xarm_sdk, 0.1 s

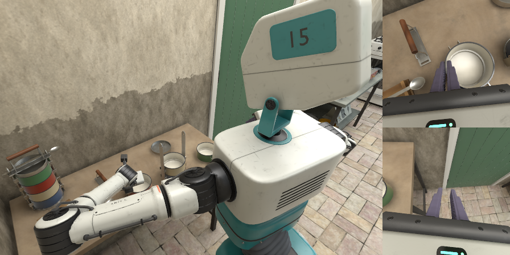R 514 -360 154, 67 0 -75, 0 -100 0, 22. L 450 376 40, 55 -1 -84, -1 -100 0, 6. Base. Camera -259 423 831, 73 -38 -57, -45 -89 2
right.set_servo_cartesian([514.3, -359.6, 154.0, -180.0, -41.7, 0.2])
right.set_gripper_position(145)
left.set_servo_cartesian([450.2, 375.9, 40.4, -179.9, -33.1, -0.9])
left.set_gripper_position(37)
base.move(0.0, 0.0, 0.0)

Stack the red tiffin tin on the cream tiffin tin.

left.set_servo_cartesian([450.4, 375.1, 65.4, -179.9, -33.1, -1.9])
left.set_gripper_position(0)
base.move(-0.2, 0.0, 0.0)
